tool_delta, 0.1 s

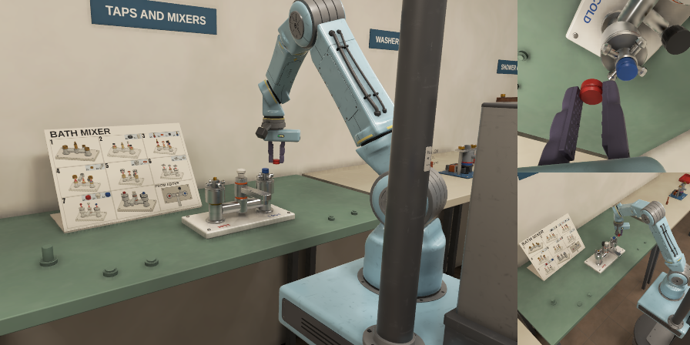R 44 213 1182, 0 100 0, -98 0 18, 20. Base. Camera 397, 0 21 98, 100 -1 0

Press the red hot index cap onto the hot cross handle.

R532542491500500500480 B500500500
